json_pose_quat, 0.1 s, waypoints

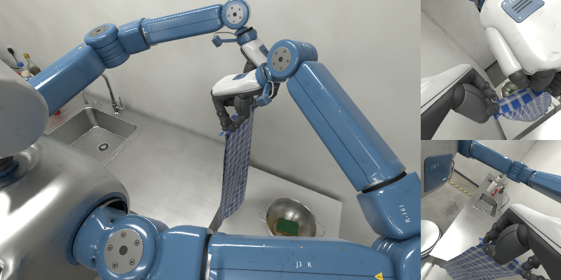R 496 -258 667, 1 2 -100, 12 99 2, 0, tips 19 46 176, 32 64 176, 4 66 176, -14 61 79, -31 60 72. L 651 -302 669, -2 0 -100, 12 99 0, 0, tips 25 -48 176, 33 -69 178, 8 -66 176, -14 -61 80, -31 -60 72. Camera -10 -437 1149, 63 29 -72, 45 -89 3
{"right": {"position": [0.496, -0.258, 0.667], "rotation": [0.007, 0.059, 0.998, 0.011], "gripper": 0.000, "thumb": [0.019, 0.046, 0.176], "index": [0.032, 0.064, 0.176], "middle": [0.004, 0.066, 0.176], "ring": [-0.014, 0.061, 0.079], "little": [-0.031, 0.060, 0.072]}, "left": {"position": [0.651, -0.302, 0.669], "rotation": [0.008, -0.059, -0.998, -0.001], "gripper": 0.000, "thumb": [0.025, -0.048, 0.176], "index": [0.033, -0.069, 0.178], "middle": [0.008, -0.066, 0.176], "ring": [-0.014, -0.061, 0.080], "little": [-0.031, -0.060, 0.072]}}

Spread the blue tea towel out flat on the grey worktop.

{"right": {"position": [0.495, -0.264, 0.629], "rotation": [0.001, 0.041, 0.999, 0.008], "thumb": [0.025, 0.077, 0.164], "index": [0.029, 0.054, 0.171], "middle": [0.007, 0.055, 0.169], "ring": [-0.015, 0.061, 0.080], "little": [-0.030, 0.059, 0.072]}, "left": {"position": [0.653, -0.307, 0.631], "rotation": [0.002, -0.042, -0.999, 0.004], "thumb": [0.025, -0.078, 0.164], "index": [0.029, -0.055, 0.171], "middle": [0.007, -0.055, 0.169], "ring": [-0.014, -0.062, 0.079], "little": [-0.031, -0.059, 0.072]}}
